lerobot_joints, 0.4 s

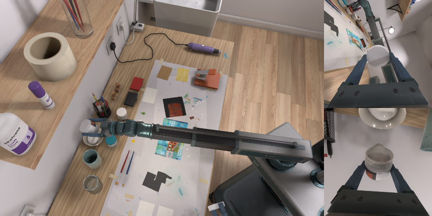R joints 38 169 169 -2 -15 2, 812 -767 152, 75 -60 -26, 62 78 0, 66. L joints -9 59 43 90 -96 165, 486 -140 216, -26 -97 0, -25 7 97, 66. Torso joints 486. Camera 741 -158 1252, -25 -41 -88, -87 50 1
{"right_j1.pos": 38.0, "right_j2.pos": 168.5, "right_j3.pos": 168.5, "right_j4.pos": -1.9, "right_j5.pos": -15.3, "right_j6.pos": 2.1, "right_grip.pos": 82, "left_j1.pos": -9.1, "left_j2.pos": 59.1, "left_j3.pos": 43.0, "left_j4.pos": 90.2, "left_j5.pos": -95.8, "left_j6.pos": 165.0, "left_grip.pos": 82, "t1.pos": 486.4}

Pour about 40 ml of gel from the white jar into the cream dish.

{"right_j1.pos": 38.0, "right_j2.pos": 170.5, "right_j3.pos": 170.5, "right_j4.pos": -1.2, "right_j5.pos": -18.0, "right_j6.pos": 1.3, "right_grip.pos": 70, "left_j1.pos": -9.1, "left_j2.pos": 59.2, "left_j3.pos": 43.1, "left_j4.pos": 90.2, "left_j5.pos": -95.8, "left_j6.pos": 165.0, "left_grip.pos": 69, "t1.pos": 486.4}
